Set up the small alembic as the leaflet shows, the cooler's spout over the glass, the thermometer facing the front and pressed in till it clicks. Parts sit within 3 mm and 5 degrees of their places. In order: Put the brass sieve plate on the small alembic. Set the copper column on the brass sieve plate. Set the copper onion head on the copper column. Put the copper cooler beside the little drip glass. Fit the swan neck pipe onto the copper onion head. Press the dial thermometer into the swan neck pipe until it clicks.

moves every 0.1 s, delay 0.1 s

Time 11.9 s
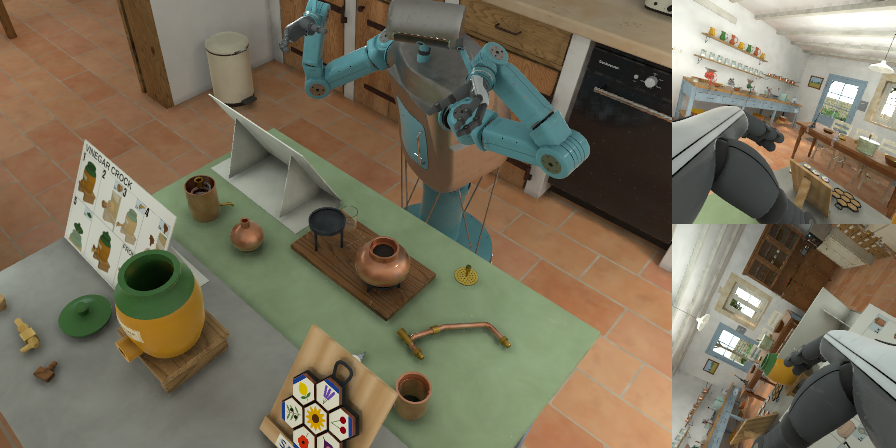C545 R477693627535486407409520463096t515488623i521606624m504606625e484768694 L560680508420540455462525589096t515512623i521394624m504394625e635710516

hold
R501498500e501497504 L501498500
R502492501e503490511 L502492501e506491504
R502484501500500501500e505482516 L503484501e510482507
R502477501e506475516 L503478501500500501500e513474509
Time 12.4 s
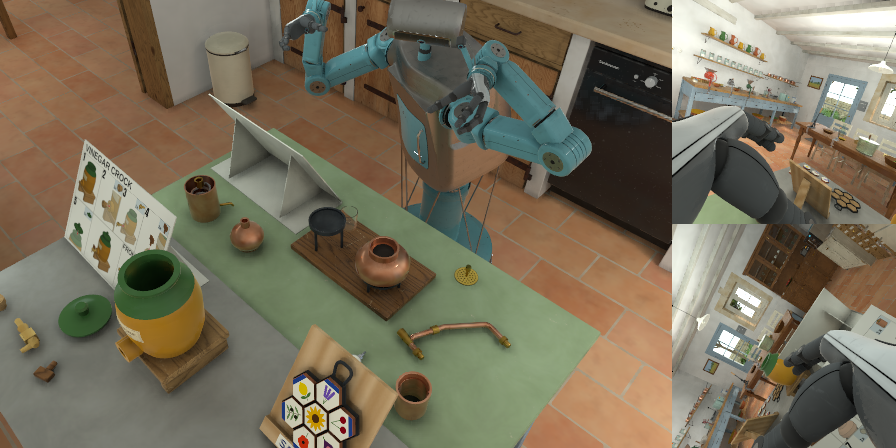C545 R478690628535486407409519463096t515488623i521606624m504606625e485764698 L561677509420540455462525589096t515512623i521394624m504394625e637706517

R502473501e506470515 L501474501e513469510
R501474500e507471512 L501474500e512469509
R500476500e508474510 L500476501e510470508
R499478500e509476508 L500478500e509472506
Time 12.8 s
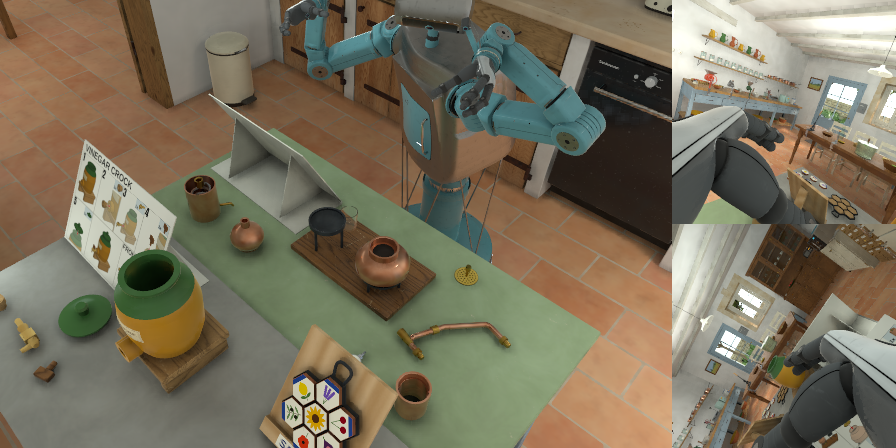C545 R479680628535486407409519463096t515488623i521606624m504606625e486754702 L561667509420539455462524589096t515512623i521394624m504394625e641696520

R499478500e508476508 L500478500e508471506
R500479500e508476508 L500478500e508472506
R500480500e508478507 L499480500e507473505
R499480500e508478506 L499480500e507473505
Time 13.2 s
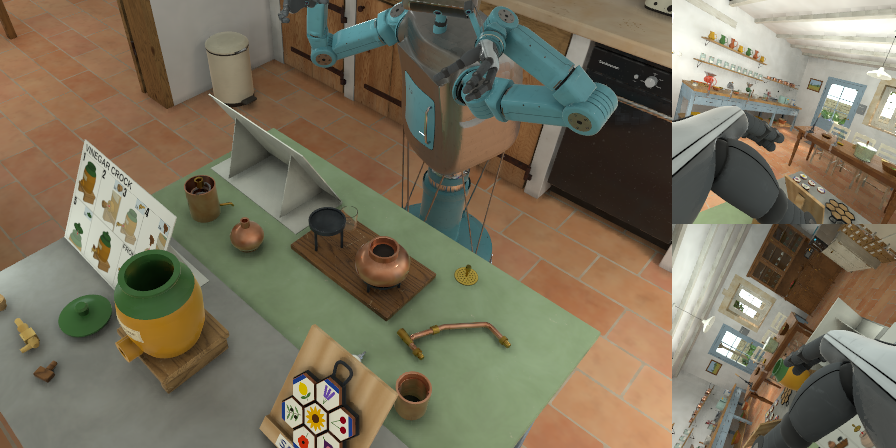C545 R479669628535486407409519463096t515488623i521606624m504606625e491741706 L561657509420539455462524589096t515512623i521394624m504394625e645681524

R499480499e508477506 L499479499e507472505
R499479500e508476507 L499478499e507470506
R498482500e509477508 L498481499e506471505
R498488499500500499500e509482509 L498487500500500499500e505476503
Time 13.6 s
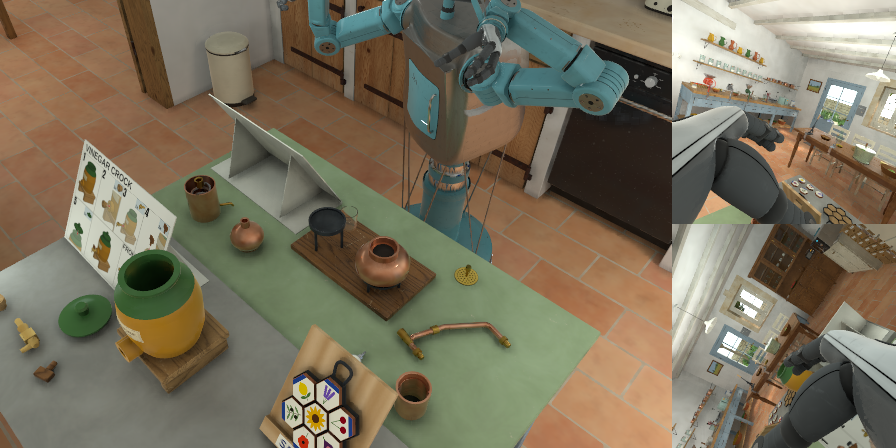C545 R478661628535486407409519463096t515488623i521606624m504606625e494731709 L560648509420539455462524589096t515512623i521394624m504394625e648668526

R498495499e506490507 L498495500e503486502
Re502496504 Le501495502
L499500499
R500499500
